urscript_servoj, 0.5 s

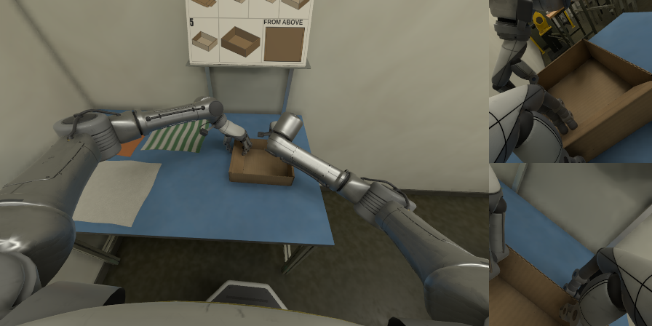R joints 46 24 -52 90 16 -74 58, 735 -69 847, 9 0 -100, 99 7 9, 0, tips 17 43 133, 26 56 135, 6 55 135, -11 55 130. L joints 65 42 -69 84 102 -54 -46, 674 87 841, 0 -1 -100, -1 100 -1, 39, tips 14 -25 134, 25 -78 135, 6 -82 135, -11 -77 131. Torso joints 721. Base. Head 5 50. Camera 132 7 1415, 64 6 -77, 9 -100 0
servoj([0.8008, 0.4242, -0.8997, 1.5695, 0.2710, -1.2878, 1.0188]) # right
rq_move(255) # right
set_thumb([0.017, 0.043, 0.133]) # right
set_index([0.026, 0.056, 0.135]) # right
set_middle([0.006, 0.055, 0.135]) # right
set_ring([-0.011, 0.055, 0.130]) # right
servoj([1.1270, 0.7260, -1.1966, 1.4637, 1.7765, -0.9432, -0.8010]) # left
rq_move(160) # left
set_thumb([0.014, -0.025, 0.134]) # left
set_index([0.025, -0.078, 0.135]) # left
set_middle([0.006, -0.082, 0.135]) # left
set_ring([-0.011, -0.077, 0.131]) # left
set_torso([0.721])
set_base([0.000, 0.000, 0.0000])
set_head([0.0864, 0.8713])

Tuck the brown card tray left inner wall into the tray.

servoj([0.7988, 0.4229, -0.9005, 1.5628, 0.2695, -1.2834, 1.0207]) # right
set_thumb([0.010, 0.075, 0.117]) # right
set_index([0.022, 0.044, 0.129]) # right
set_middle([0.005, 0.043, 0.128]) # right
set_ring([-0.011, 0.052, 0.128]) # right
servoj([1.1168, 0.7249, -1.1940, 1.4495, 1.7783, -0.9446, -0.8209]) # left
rq_move(174) # left
set_thumb([0.015, -0.030, 0.134]) # left
set_index([0.025, -0.074, 0.135]) # left
set_middle([0.006, -0.078, 0.135]) # left
set_ring([-0.011, -0.076, 0.131]) # left
set_base([0.000, 0.000, 0.0003])
